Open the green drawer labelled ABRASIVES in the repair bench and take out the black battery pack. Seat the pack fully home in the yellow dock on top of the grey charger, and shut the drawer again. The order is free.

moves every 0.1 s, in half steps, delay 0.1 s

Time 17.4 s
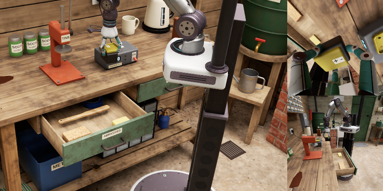C533 R479711672500600500553500585057t500463623i529517622m469518623e511610656

R504480578500568500500m532477482
R504486580500568500500m532477482
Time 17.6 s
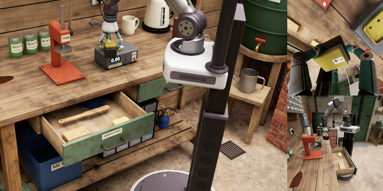C533 R479709679500600500572500569057t500463623i529517622m469518623e513610660

R504492580500568500500m532477482
R504494580501568502500m532477482
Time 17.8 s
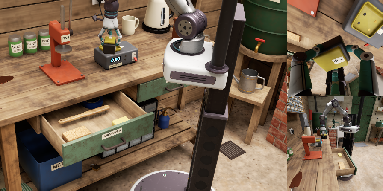C533 R479708688501600500587500550057t500463623i529517622m469518623e514611664

R504498580501568502500m532477482
R504502580500568500500m532477482
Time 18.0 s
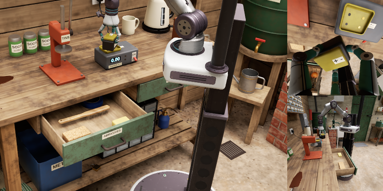C533 R479708696500600500596500528057t500463623i529517622m469518623e514614668

R504506580500566500500m532477482
R505508576501564502500m532477482
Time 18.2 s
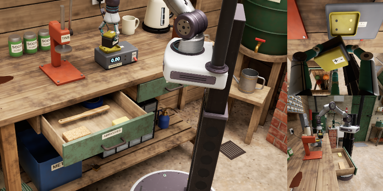C533 R479708704501600499600499504057t500463623i529517622m469518623e515618673

R504508563501554502500m532477482
R504506549500542500500m532477482
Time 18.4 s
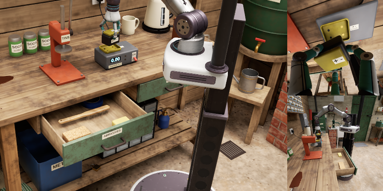C533 R479710711500600500598499482057t500463623i529517622m469518623e515622677

R503504532500528500500m532476482
R502502522501520502500m532476482
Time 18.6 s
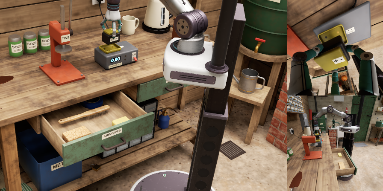C533 R479710716501600499595499470057t500463623i529517622m469518623e515626680

R503500512m532476482
Rm532476482
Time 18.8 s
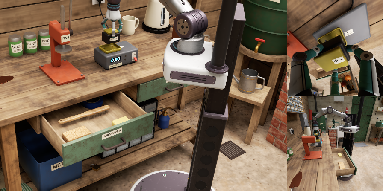C533 R479711718500600500593499464057t500463623i529517622m469518623e515629681

R502496499500500500500i470482485m532476482
Ri470482485m532476482
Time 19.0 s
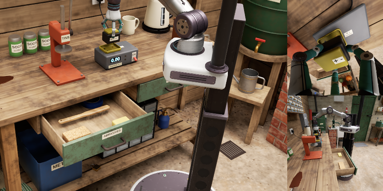C533 R479711719500600500593500464057t500463623i529517622m469518623e515629682

Ri470482485m532476482
Ri470482485m532476482
Ri470482485m532476482
Rt500528491i470482485m532476482
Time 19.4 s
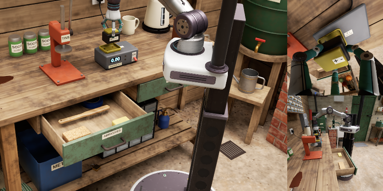C533 R479711718501600500593499463057t500463623i529517622m469518623e515629682

R501496496i470482485m532476482
Ri470482485m532476482
Ri470482485m532476482
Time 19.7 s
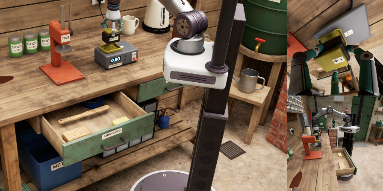C533 R479711718501600499593499464057t500463623i529517622m469518623e515629682

Ri470482485m532476482
Ri470482485m532476482
Rm532476482
R501506498i471482486m532475482
R499524498501498502500m532475482
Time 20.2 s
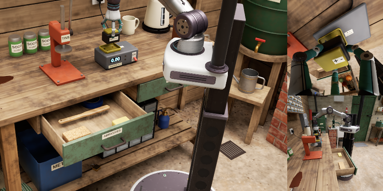C533 R479711718501600500593499464057t500463623i529517622m469518623e515629682

R499536498500496500500m532475482
R499536498500496500500i471482486m532475482
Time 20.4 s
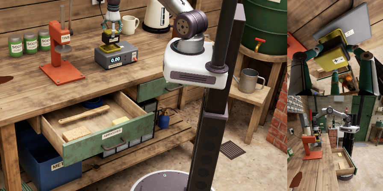C533 R479713718500600500593500464057t500463623i529517623m469518623e515630682

R500530500i471482486m532475482
R502520499i471482486m532475482
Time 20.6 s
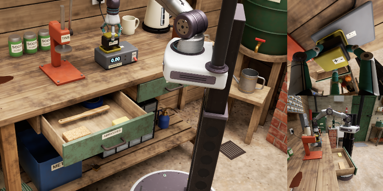C533 R478718718501600500594499465057t500463623i529517623m469518623e514633683

R504514499i471482486m532475482
R502510499m532475482
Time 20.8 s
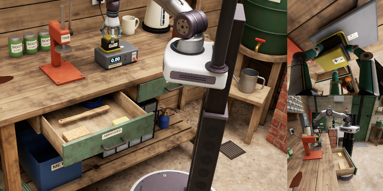C533 R478720718501600500594499466057t500463623i529517623m469518623e514635683

R501508498i471482486m532475482
Ri471482486m532475482
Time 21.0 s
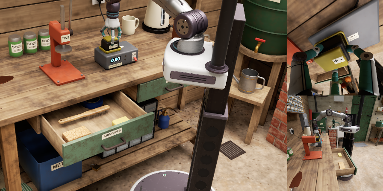C533 R478722718500600500594500466057t500463623i529517623m469518623e513636683

Ri471482486m532475481
Ri471483486m532475481
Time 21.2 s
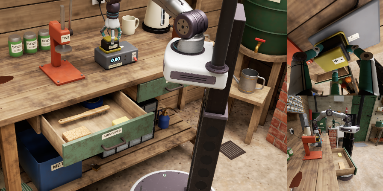C533 R478722718500600500594500466057t500463623i529517622m469518622e513636683

Rm532475481
R502504499t500522494i478486491m525480488
R502502499t500508499i492495498m509493498
R502500499t500499500i501500500m499500500
R502498499t500497500i502501500m498501500
R502494499t500495500i504502500m496502500
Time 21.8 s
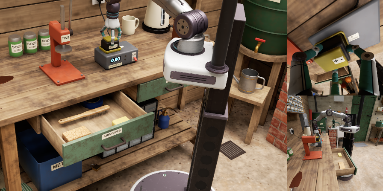C533 R478722718500600500594500466061t500461623i530518623m467519623e513636683

R501482498t500492500i509505500m493504500
R501466498t500494500
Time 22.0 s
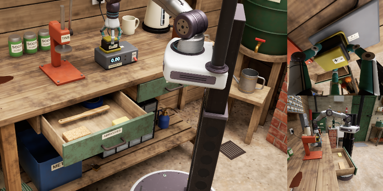C533 R478721718500600500594500466066t500458623i532519623m465520623e513636683

R503442497t500498500m496502500
R504428491t500502500i499499500m502499500
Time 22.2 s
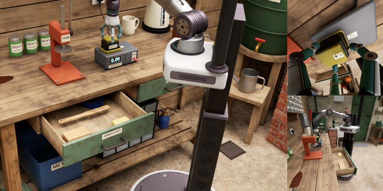C533 R478717718500600500594500466076t500454623i538522623m461522623e514634683

R504442457502492501500t500506500i492496500m508496500
R506470421503482503500t500501500i499499500m501499500
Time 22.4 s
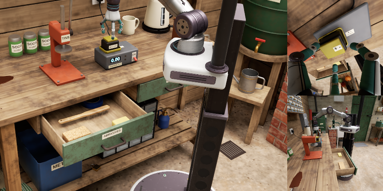C533 R478710717500600500594500466075t500455623i538522623m462522623e515629681

R507498394503476503500t500501500
R508516385503474503500i499500500m501500500
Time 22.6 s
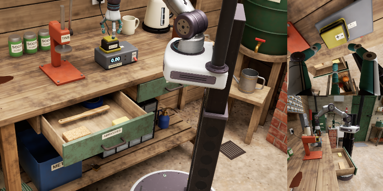C533 R479708708498600501596502473069t500457623i535520623m465520623e516621677

R508526383503472503500t500505500i493496500m507496500
R510528385503470503500t500503500i499499500m502499500
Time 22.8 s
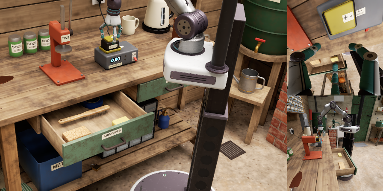C533 R480710696497600503598504482070t500457623i535520623m464521623e515615671

R508528385503468503500t500507499i493496499m507496499
R508528385503466503500t500500501i499500500m501500500
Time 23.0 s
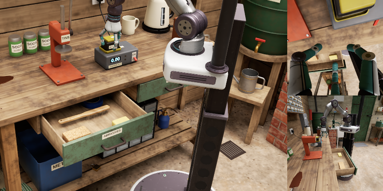C533 R481713685495600503600505493063t500460623i533519623m467519623e514612665

R508528383504464505500t500504500i495497500m505497500
R508528383504462505500t500500501i502501501m498501501
